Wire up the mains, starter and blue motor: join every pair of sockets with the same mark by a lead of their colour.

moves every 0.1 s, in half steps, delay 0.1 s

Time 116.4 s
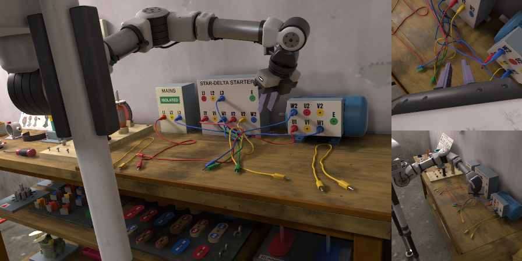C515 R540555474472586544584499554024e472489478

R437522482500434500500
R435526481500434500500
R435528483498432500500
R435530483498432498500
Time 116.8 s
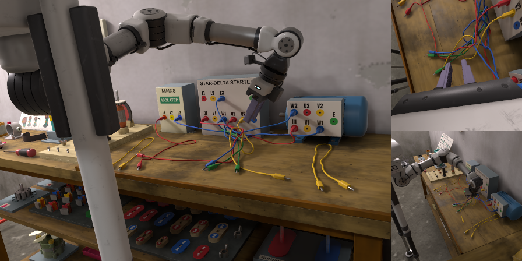C515 R529559471457586529555500583024e469489480

R437530482500434498500
R437534480500434498500
R439536480500434500500
R441538481500436500500
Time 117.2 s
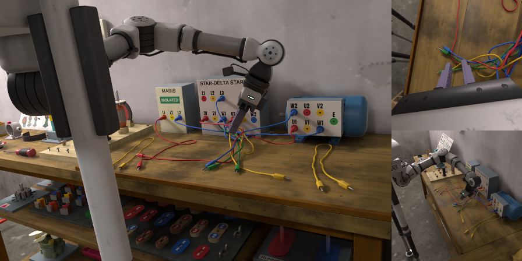C515 R516565467450586506511500599024e460493486

R447540482500442500500
R456538485500452498500
R465534489500460500500
R478522492500476500500
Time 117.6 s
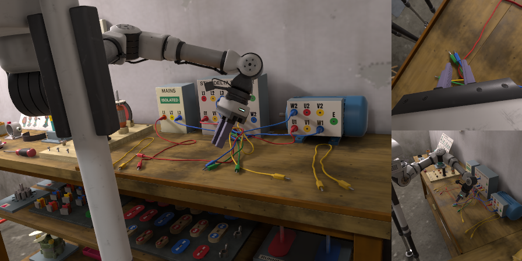C515 R505573464452587485470500595024e448496491

R491510498500490500500
hold
hold
R497504505500496500508
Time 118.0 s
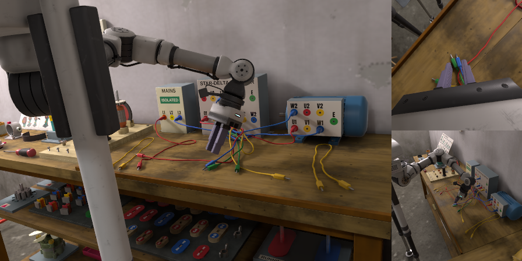C515 R502576463454587480460500591024e444498492

R493510507500490500500
R492516510500488500500
R492518510500488500500
R493520507500492500500
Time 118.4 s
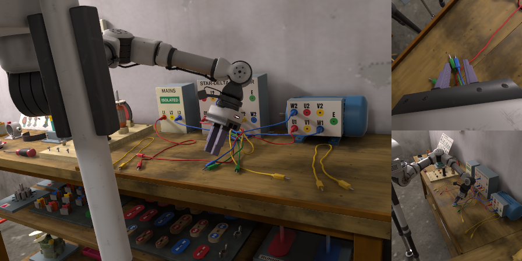C515 R501578464455586477455500589032e442499492

R497518505500494500500
R498514502
R500510500
hold
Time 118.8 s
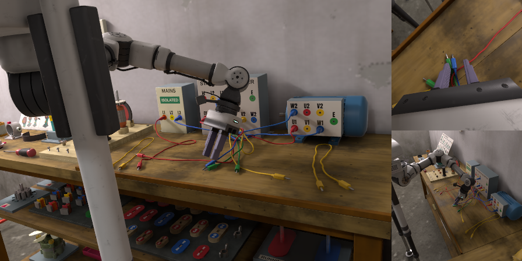C515 R500581465456586475451500587032e441501493

R503502495
R506500489
R510500482
R510500482
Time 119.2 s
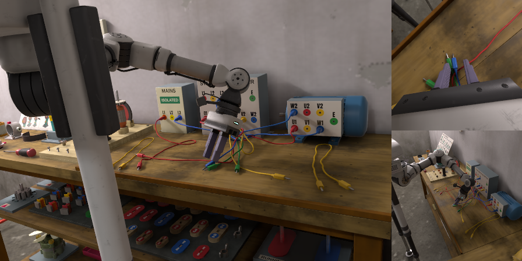C515 R500582464456586475451500587032e442501493

R511500483
R506494491
R501486496
R497478505
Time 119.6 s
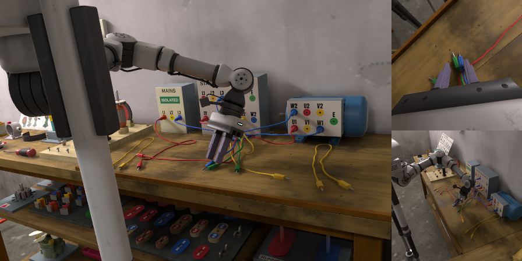C515 R502581461456586475451500587032e444501492

R496474511
R495480515
R495488515
R496496509
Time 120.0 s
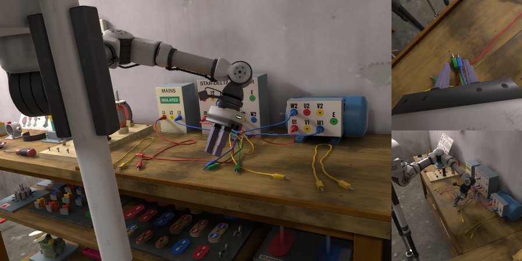C515 R502577462456587475451500587032e442499492

hold
hold
hold
R496506503
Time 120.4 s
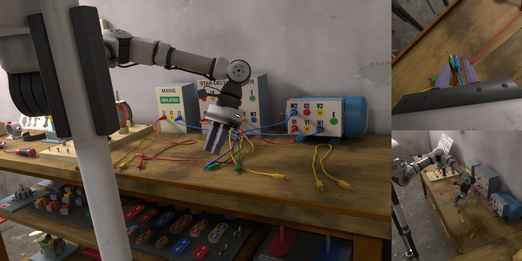C515 R501576464456586475451500587032e442498492

R495512505
R493518506
R495520505
R496520503
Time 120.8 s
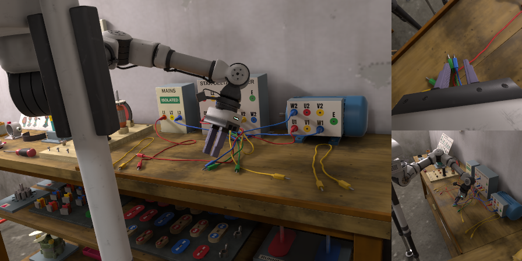C515 R500580465456586475451500587032e441500493

R498516502
R498514502
R498510500
R500506498
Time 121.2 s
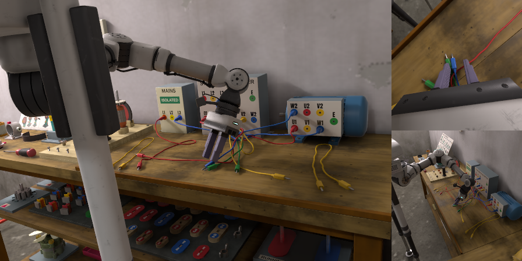C515 R500582465456586475451500587032e441501493

R503502495
R508500488
R511500483
R510500480
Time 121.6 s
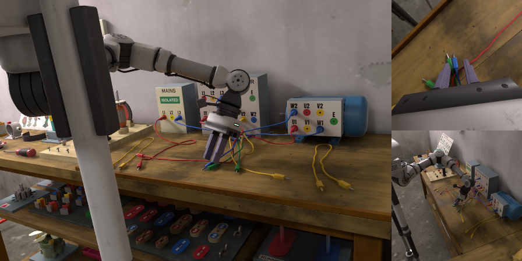C515 R500583463456586475451500587032e442502493

R509498482
R506492491
R504486497
R499478506
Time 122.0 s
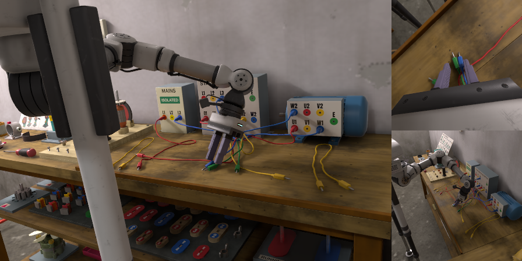C515 R502582461456586475451500587032e444502492

R494474511
R493480516
R495490513
R498496509
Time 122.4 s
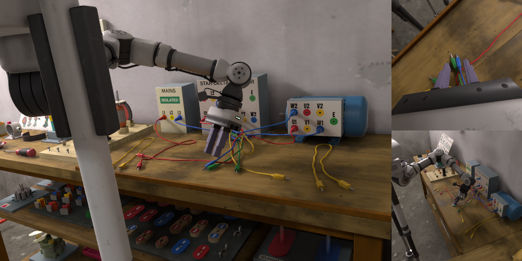C515 R501578463456587475451500587032e442499492

hold
hold
hold
R498504500506498489488
R496506501512498477500
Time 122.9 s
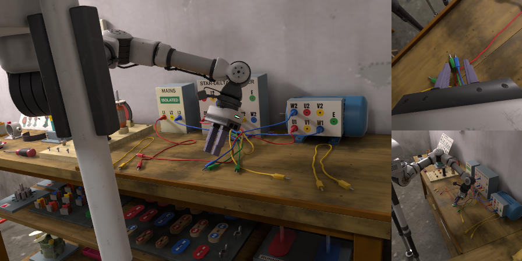C515 R501577464456586475451500587032e442499492

R496508501517496472500
R498510500515496474500
R498516502509498484500
R498520502505500493500
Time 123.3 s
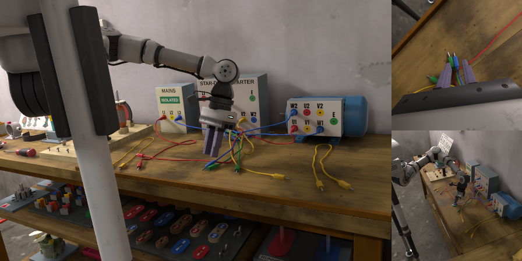C515 R500579464472595483449500586020e433496493

R500518500
R500512500
R494508511
R488506521
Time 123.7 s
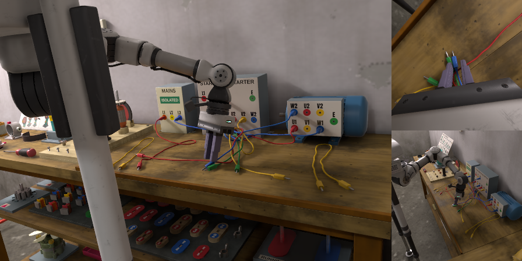C515 R500583464475596485449500586020e432497493

R489506517
R495508507
R498508500
R500508500
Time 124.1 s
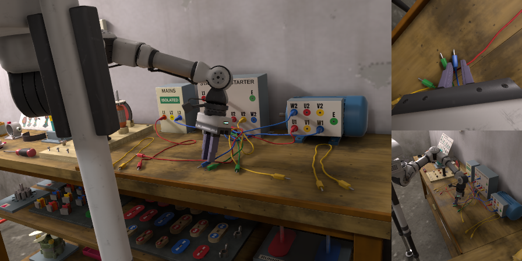C515 R498584467475596485449500586020e430497493

hold
R500502500
hold
R500500500500500500480
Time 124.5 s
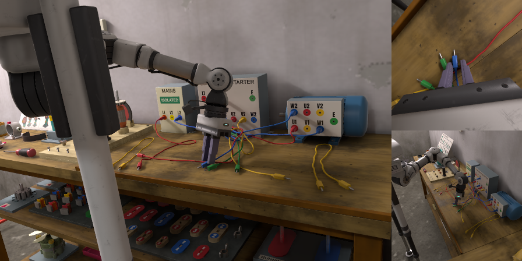C515 R498585467475596485449500586020e430498494

hold
hold
hold
hold
hold
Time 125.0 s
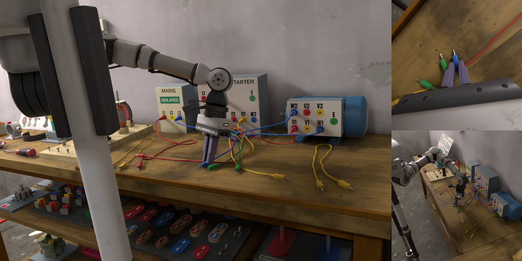C515 R498585467475596485449500586010e430498494

R500490500498504502500
R500472500496510509500
R500460500493518514500
R500460498490524518500
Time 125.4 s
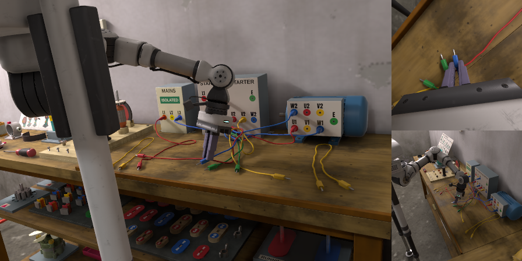C515 R498580467469594485455500589010e433496493

R500464498490526522500
R500468500491526524500
R500476500493522518500
hold
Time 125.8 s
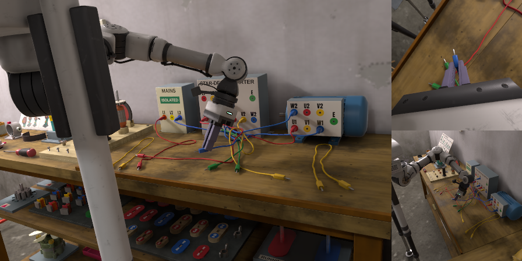C515 R498574467454588485469500595010e440495492

hold
hold
hold
R500500500
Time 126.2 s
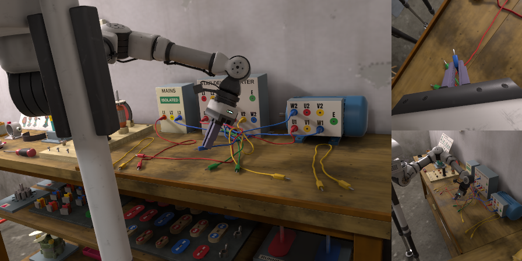C515 R498573467452587486472500596010e442495492

R500498500500502502500
R506488507500514502500
R514476518500530500500
R522468526500546500500
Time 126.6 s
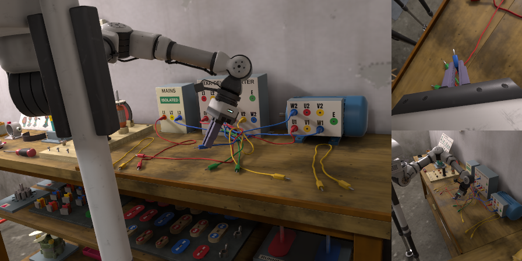C515 R499571468451587491482500598010e444493491

R527466533500556500500
R532468538500564502500
R536472544500566502500
R536476544500568502500
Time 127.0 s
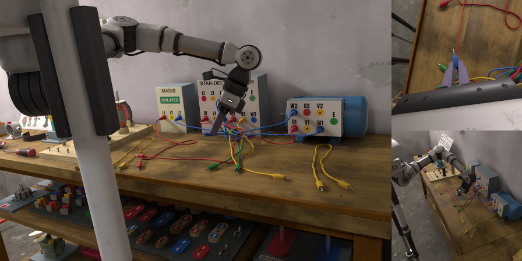C515 R506565476451586512525500597010e450490489

R538478545500570500500
R538482547502570500500
R538486547502568500500
R538488547500568500500
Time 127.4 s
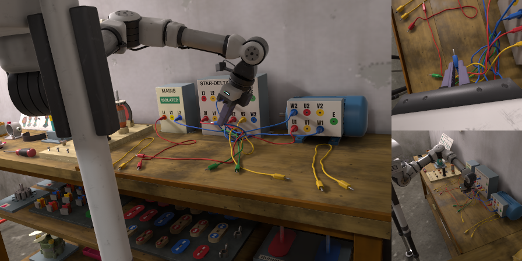C515 R514561485462586534567500574010e451487487

R541490549500570500500
R541492549500570500500
R538496547502570500500
R538502545502568500500e466506511
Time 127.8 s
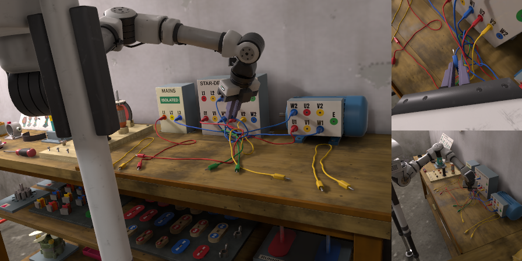C515 R521559494480586547592500539010e449485487

R536506546500568500500e459530519
R536514544500568500500e455536519
R533520542502570500500
R530530537502566500500
